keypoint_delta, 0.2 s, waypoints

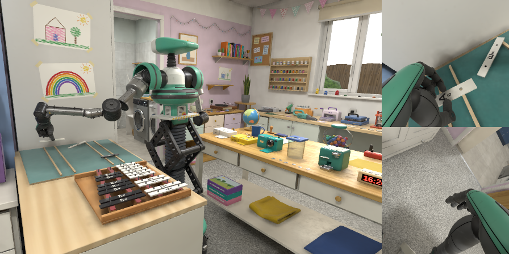R -193 379 2002, 27 96 -5, -74 24 63, 96, tips 15 -12 123, 21 106 124, 4 106 125, -13 107 122, -28 104 102. L -751 365 1281, 15 98 13, 62 1 -78, 8, tips 18 -30 107, 18 -62 109, 6 -45 63, -10 -43 56, -22 -42 51. Base. Camera 442, 1 20 98, 100 -3 0

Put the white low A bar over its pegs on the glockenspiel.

R500500500t500500500 L500497500495499506505499494t500491495i502511494m500500501r500500500l500500500 B500500500
